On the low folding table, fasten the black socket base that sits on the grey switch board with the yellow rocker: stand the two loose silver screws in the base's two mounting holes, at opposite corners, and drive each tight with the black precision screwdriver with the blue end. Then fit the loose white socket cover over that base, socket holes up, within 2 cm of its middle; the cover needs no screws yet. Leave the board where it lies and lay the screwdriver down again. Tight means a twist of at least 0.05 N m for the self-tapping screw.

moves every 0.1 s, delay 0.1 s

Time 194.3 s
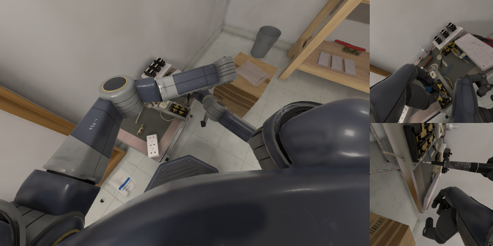C564 R529640364543559568415500553013t518527606i518567608m507544574r490540566l479539559e591615270 L506617344496600500585504447005t515464624i524445625m506442625r490457556l478458551e458568303

L499499497
L499499497
L499499497
hold
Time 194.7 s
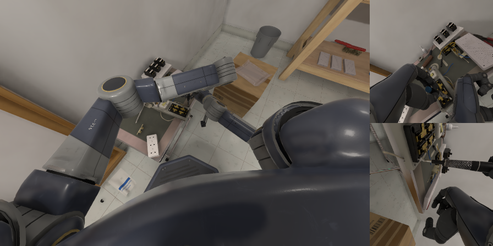C564 R529640364543559568415500553013t518527606i518567608m507544574r490540566l479539559e591615270 L506617343496600500585504447005t515464624i524445625m506442625r490457556l478458551e457568303

L500499498
hold
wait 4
L500500499
L500501499
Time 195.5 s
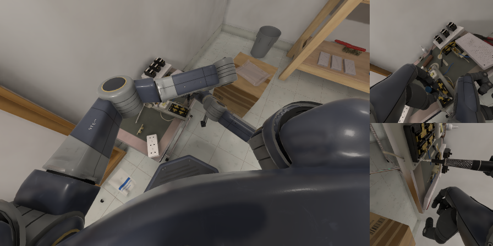C564 R529640364543559568415500553013t518527606i518567608m507544574r490540566l479539559e591615270 L506617342496600500585504447005t515464624i524445625m506442625r490457556l478458551e458568303

L500502499
L499502499
hold
hold
